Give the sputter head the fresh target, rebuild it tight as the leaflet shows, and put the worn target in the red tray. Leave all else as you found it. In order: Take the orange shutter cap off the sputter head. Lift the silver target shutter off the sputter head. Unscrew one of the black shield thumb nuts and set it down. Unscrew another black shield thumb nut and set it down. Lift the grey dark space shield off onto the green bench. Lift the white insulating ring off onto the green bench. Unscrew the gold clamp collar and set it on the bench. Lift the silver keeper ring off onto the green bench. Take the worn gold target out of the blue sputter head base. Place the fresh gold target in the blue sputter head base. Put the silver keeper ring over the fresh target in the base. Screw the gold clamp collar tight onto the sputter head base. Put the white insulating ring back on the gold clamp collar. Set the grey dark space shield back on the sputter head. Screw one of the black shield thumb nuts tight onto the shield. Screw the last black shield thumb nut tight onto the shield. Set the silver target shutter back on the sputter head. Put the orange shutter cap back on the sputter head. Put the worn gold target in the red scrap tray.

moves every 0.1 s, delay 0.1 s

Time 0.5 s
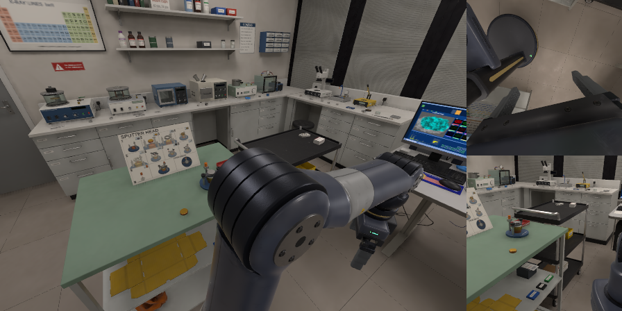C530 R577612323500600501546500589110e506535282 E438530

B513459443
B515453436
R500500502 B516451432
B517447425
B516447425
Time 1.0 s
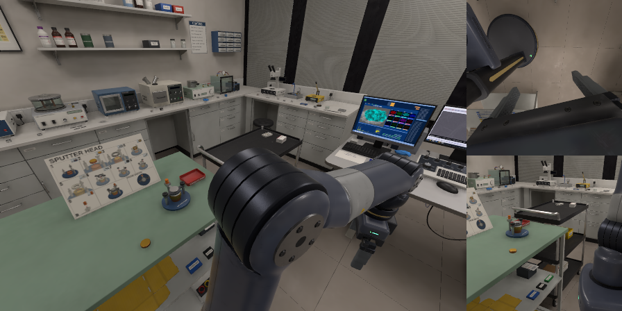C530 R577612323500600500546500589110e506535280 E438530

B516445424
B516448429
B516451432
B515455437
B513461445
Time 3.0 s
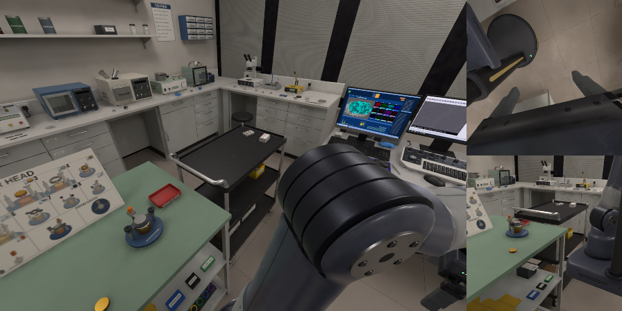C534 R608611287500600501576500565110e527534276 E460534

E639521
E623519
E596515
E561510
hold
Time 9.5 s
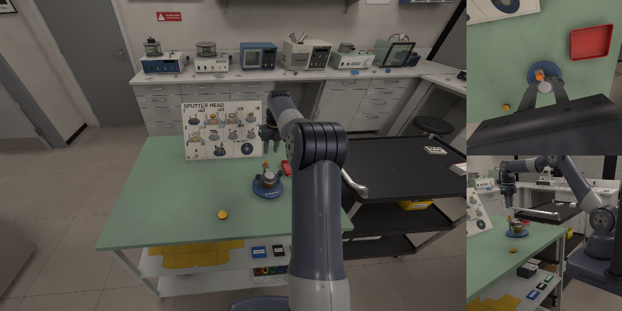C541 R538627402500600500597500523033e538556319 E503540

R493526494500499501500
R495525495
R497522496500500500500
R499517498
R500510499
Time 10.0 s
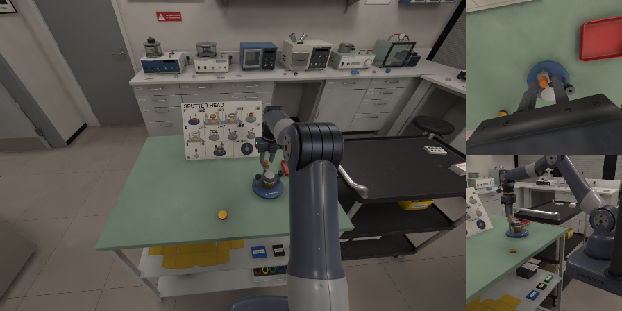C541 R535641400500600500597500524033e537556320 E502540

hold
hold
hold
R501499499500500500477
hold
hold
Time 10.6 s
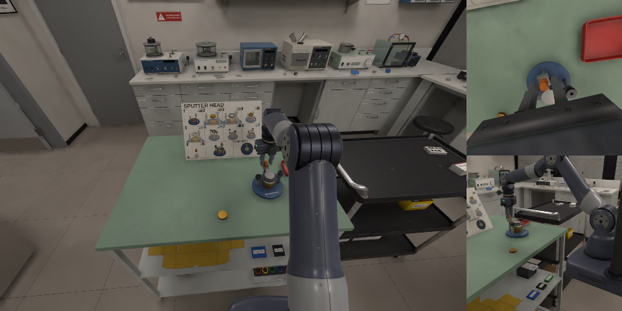C541 R535642400500600500597500524026e537557321 E503540

hold
hold
hold
R501499499500500500493
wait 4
R501493499
R501488499
R501483499
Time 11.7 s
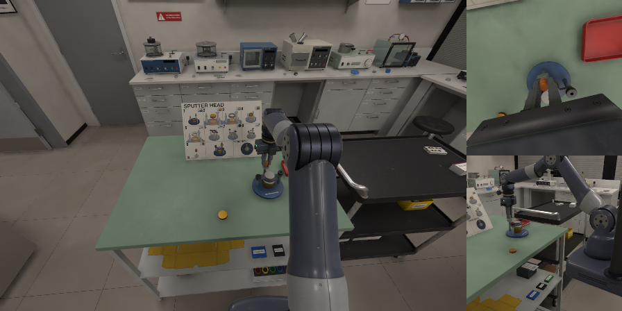C541 R535642400500600499597500524016e537557320 E503540

R499486500
R493490503
R486498507
R478512512
R473526515
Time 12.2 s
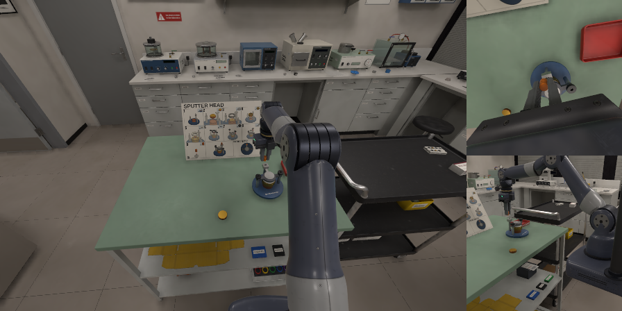C541 R532636402500600500597500524016e535557321 E502540

R473536514
R479540511
R483542509
R486539507
R493528503
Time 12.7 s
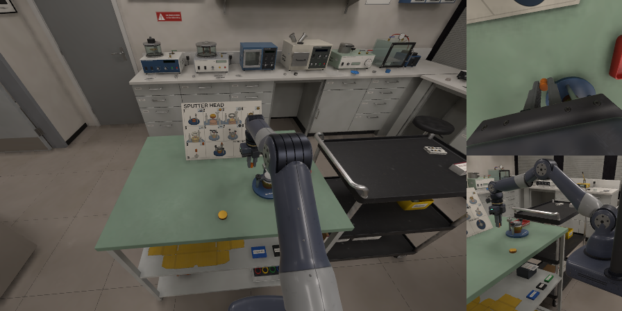C541 R519656409500600499597500524016e529571331 E502540

R498520500
R501512499
R501507499501500500517
R501503499
R500500499500500500500
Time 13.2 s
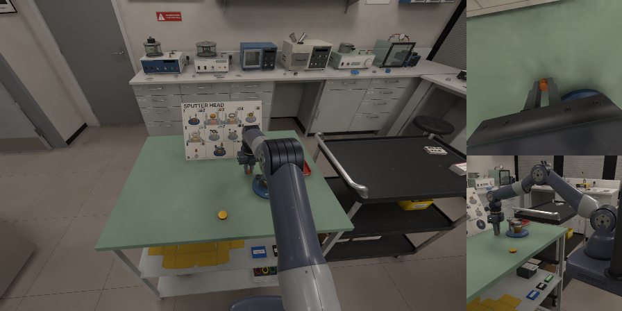C541 R517666410500600500597500524016e528575333 E503540

hold
hold
R501499499
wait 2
R501492499
R501483499500500500506
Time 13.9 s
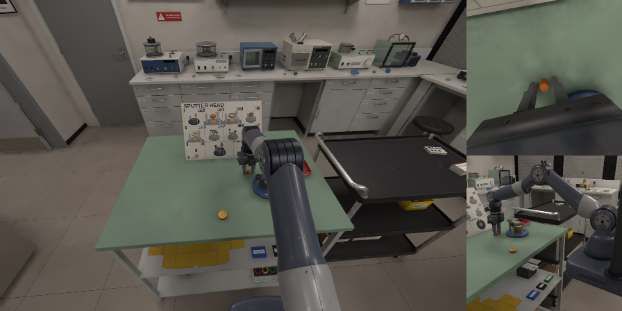C541 R517666410500600500597500524033e528576334 E503540

R504473498
R509466495
R513461492
R517459490
R523462487
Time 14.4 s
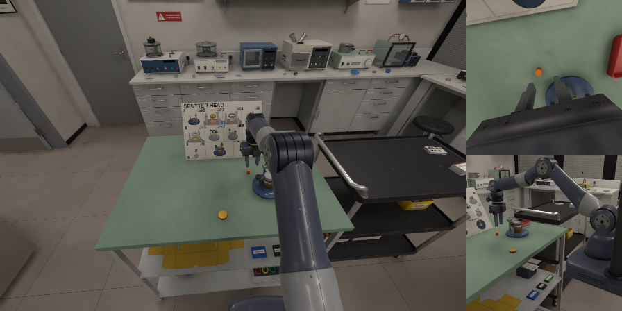C541 R521649408500600500597500524039e530568329 E502540

R527468484
R527484484
R525499485
R515514491
R505522496
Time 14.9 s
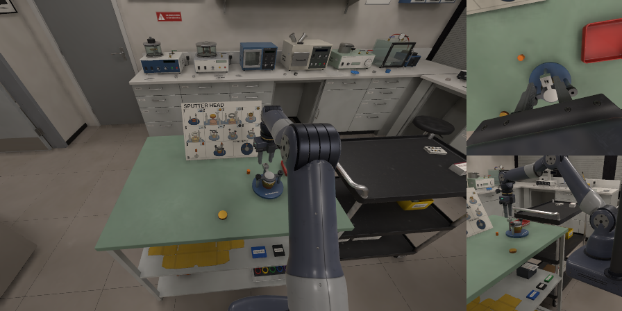C541 R534640401500600500597500524039e536557321 E503540

R500517499
hold
hold
hold
R501499499500500500478
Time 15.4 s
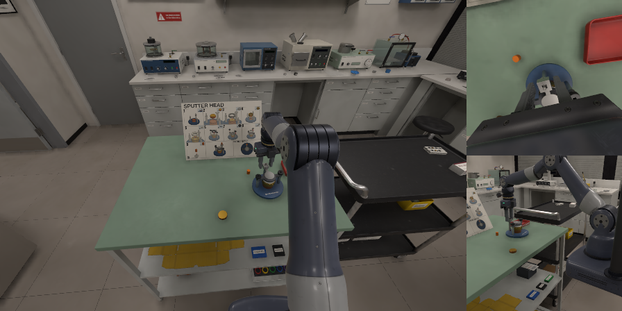C541 R535646401500600500597500524039e537558322 E503540

hold
hold
hold
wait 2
R500498499500500500492
R500491499
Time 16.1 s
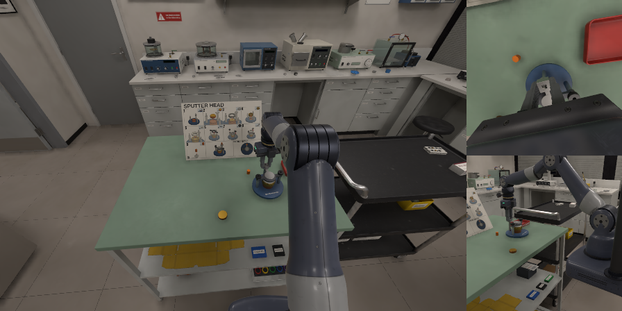C541 R535646401500600500597500524023e537559322 E503540

R500483499
R501479499
R499480499
R493480497
R485482494
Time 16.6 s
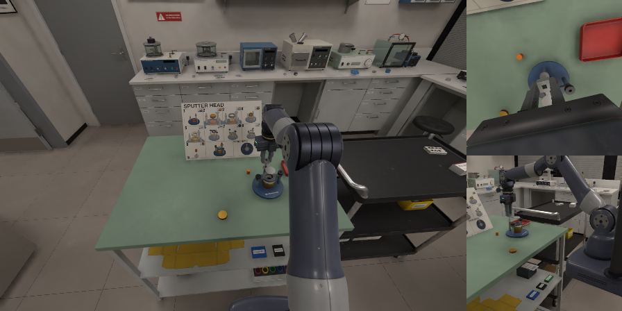C541 R534637401500600500597500524023e537557320 E503540

R473491491
R462501488
R458505487
R459506487
R464513489
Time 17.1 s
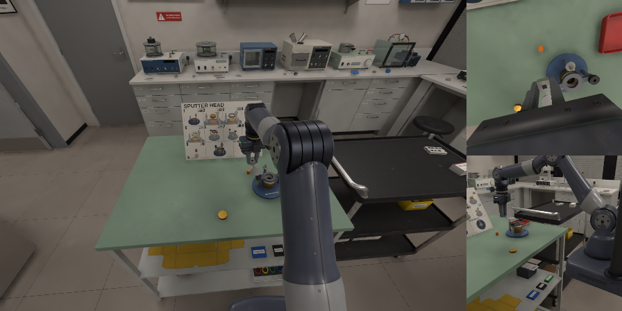C541 R516636395501600500597500524023e530553316 E503540

R472520491
R485529494500500501500
R496534497
R501537499
R501536499
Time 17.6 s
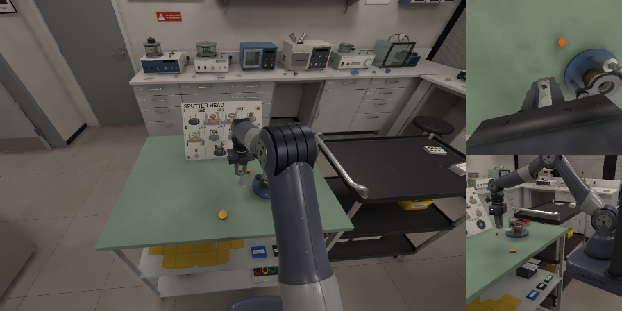C541 R506651392500600499597500524023e524556318 E502540

R501532499
R501528499
R501518499
R501509498501500500516
hold
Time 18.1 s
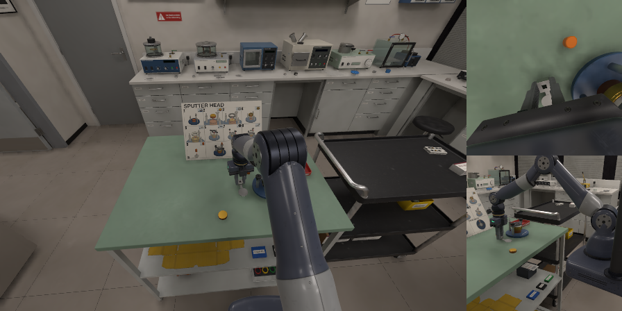C541 R506666393500600500597500524023e522562323 E503540

hold
hold
hold
hold
R501486500
R501473500
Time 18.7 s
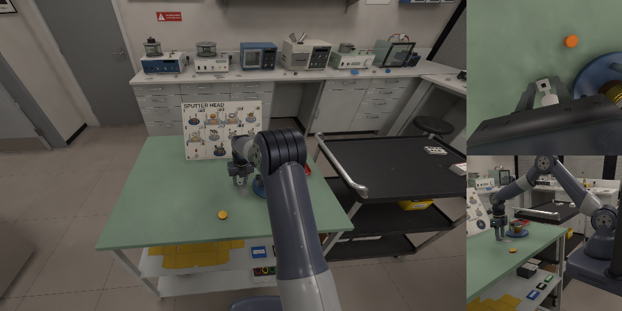C541 R506666392500600500597500524039e522562323 E502540

R501465499
R500463499
R500464499
R501465499500502500500
R505473497500514500500
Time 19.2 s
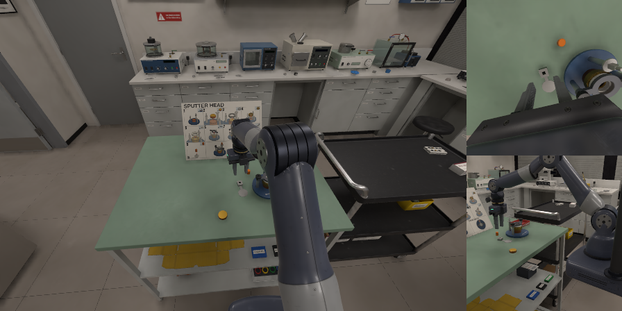C541 R506647392500600500597500523039e524556318 E503540

R510482496500527500500
R513491495500536500500
R514497494500540500500
R514499494500541500500
R514500494500541500500
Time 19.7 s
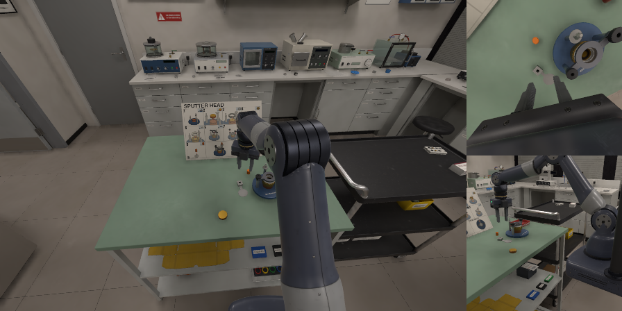C541 R511640390500600500594500465039e526552314 E503540

R514500494500541500500
R514499493500542500500
R514498493501542500500
R514499494501542500500
R514499494500542500500
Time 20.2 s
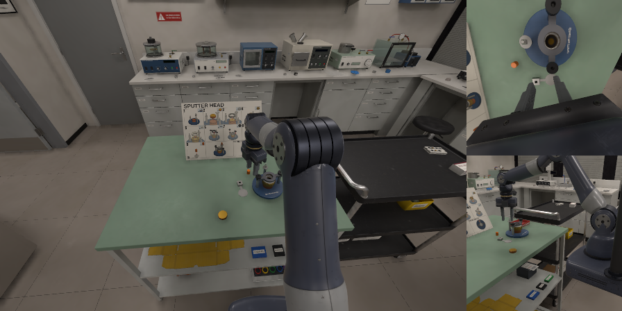C541 R519640387500600500541500409039e530549311 E503540

R514500494500540500500
R512505495501536500500
R509511495501528500500
R506515496500517500500
R503515498
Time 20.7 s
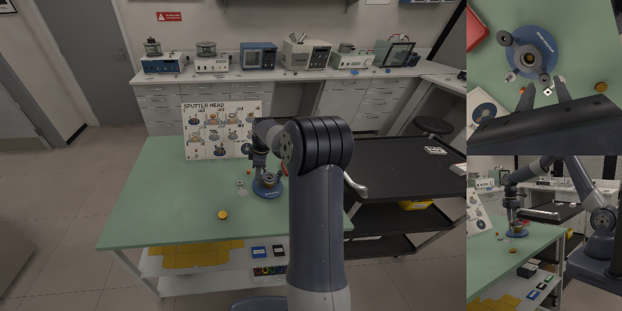C541 R525644385500600500477500403039e532548310 E503540

R501509499
hold
R500499499
hold
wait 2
R501500499500500500478
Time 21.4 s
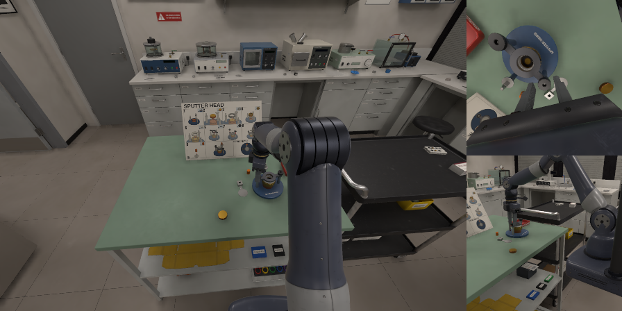C541 R525647385500600500475500403039e532549311 E503540

hold
hold
hold
hold
hold
R501499500500487500492
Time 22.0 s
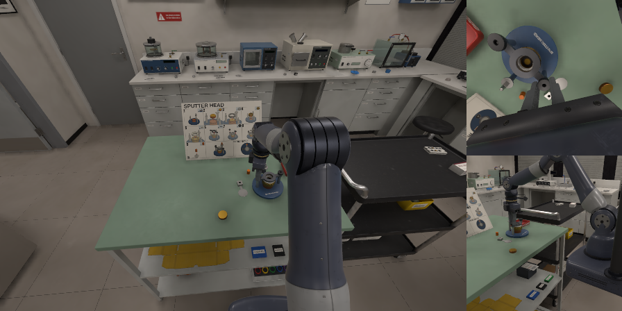C541 R525647385500600500475500403023e533549312 E503540

R501499500500464500500
R501499500500448501500
R501499500500443501504
R501499500500442500500
R501499500500443500500
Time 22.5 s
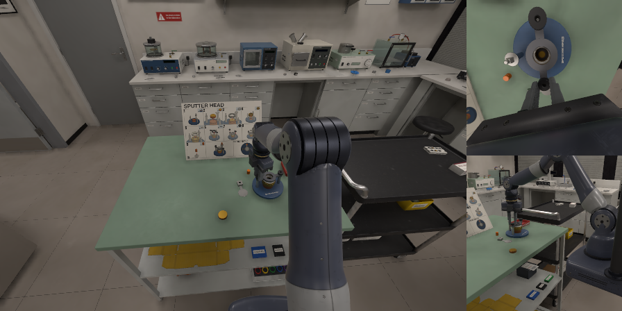C541 R525647385500600500551500414022e533549312 E503540

R501499500500441500500
R501499500500442500500
R500499500500442500500
R500499500500442500500
R500499500500442500500
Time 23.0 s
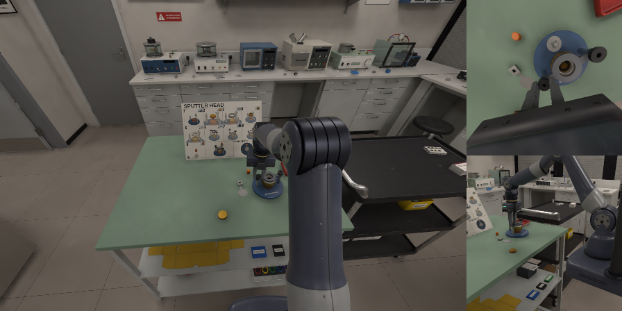C541 R525647385500600500600500507022e533549312 E503540

R500499500500441500500
R500499500500441500500
R500499500500441500500
R500499500500441500500
R500499500500441500500
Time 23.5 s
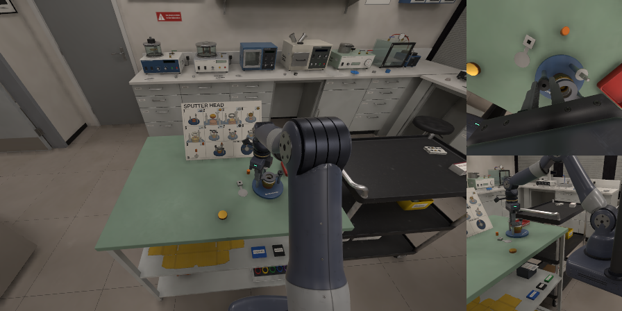C541 R525647385500600500538500592022e533549312 E503540

R500499500500443500500
R500499500500442500500
R500499500500442500500
R500499499500442500500
R500499499500443500500
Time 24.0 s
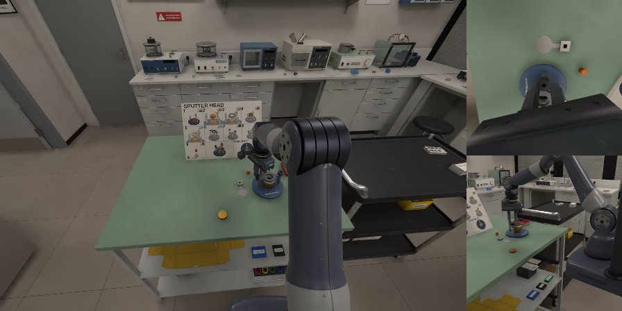C541 R525647385500600500435500576022e533549312 E503540

R500499499500442500500
R500499499500468500510
R500499499500515500509
R500499499500548500500
R501499499500558500500
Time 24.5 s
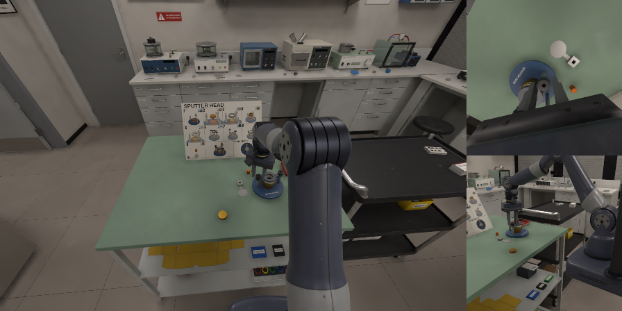C541 R525647385500600500412500547031e533549311 E503540

R501499499500560500500
R501499499500559500500
R500499499500558500500
R500500499500559500500
R500500499500560500500
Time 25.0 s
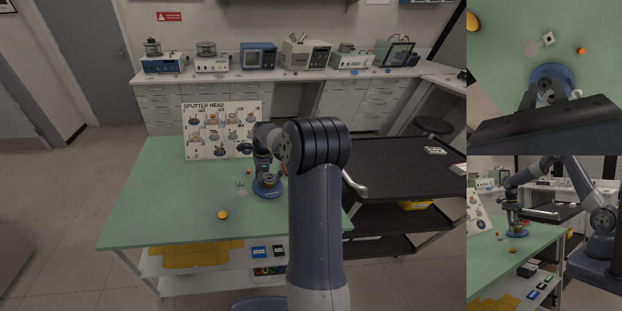C541 R525647385500600500504500600031e533549312 E503540

R501499499500559500500
R501499499501558500500
R501499499501560500500
R500499499500559500500
R500499499500559500500
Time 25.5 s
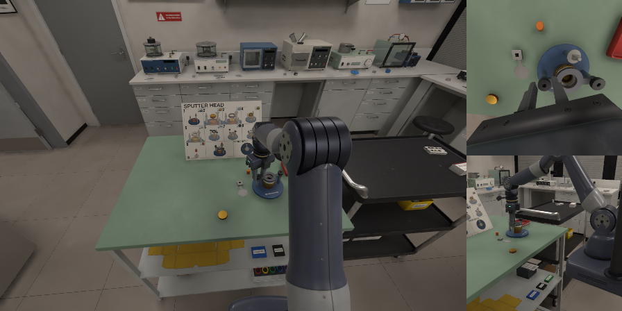C541 R525647385500600500592500540031e533549311 E503540

R501499499500560500500
R501499499500559500500
R501500499500559500500
R500500499501558500500
R500499500501560500500
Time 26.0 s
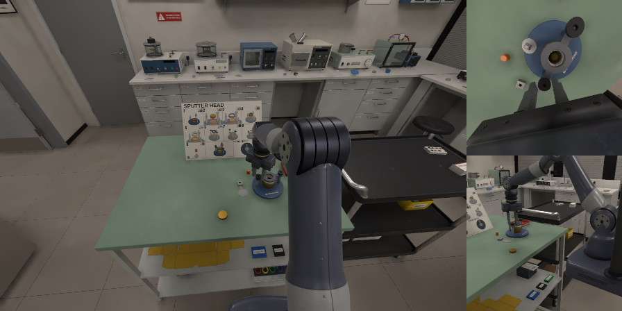C541 R525647385500600500575500434031e533549312 E503540

R501499499501558500500
R501499499500559500500
R501499499500559500500
R500499499501559500500
R500499499501559500500
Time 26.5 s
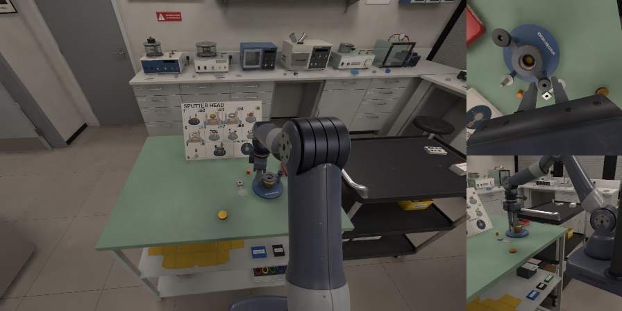C541 R525647385500600500473500404031e533549312 E503540

R500499499501559500500
R501500499500559500500
R501499499500533500489
R501499499500486500500
R500499499500452500500
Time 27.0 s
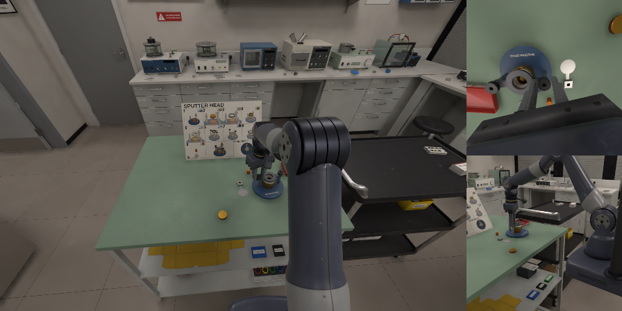C541 R525647385500600500412500452026e533549312 E503540

R501499499500442500500
R501499499500440500500
R501499499500441500497
R501499499500441500497
R501499500499441500500
